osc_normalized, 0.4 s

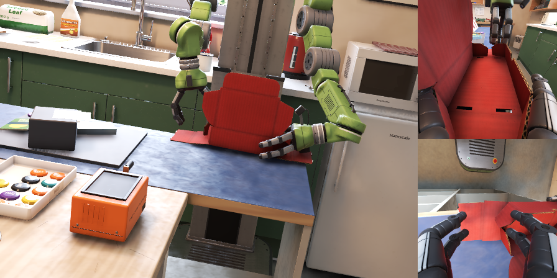R 422 -120 59, 4 26 -97, -5 97 25, 78, tips 19 -44 146, 18 50 147, -18 44 147, -18 -45 146. L 453 85 30, 1 -95 -32, -100 -2 1, 126, tips 18 85 142, 18 -91 137, -18 -76 143, -18 61 146. Base. Camera 1889 55 452, -95 -8 -29, -13 98 14

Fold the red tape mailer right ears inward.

[-0.043, -0.080, -0.031, 0.000, 0.000, 0.000, -0.26, 0.000, 0.000, 0.000, 0.000, -0.035, 0.002, 0.000, 0.000, 0.000, 0.000, 0.000, 0.000, 0.000, 0.000, 0.000, 0.000, 0.000, 0.000, -1.00, 0.000, -0.047, 0.027, 0.000, 0.000, 0.000, 0.000, -0.008, -0.004, 0.000, -0.010, 0.003, 0.000, 0.000, 0.000]
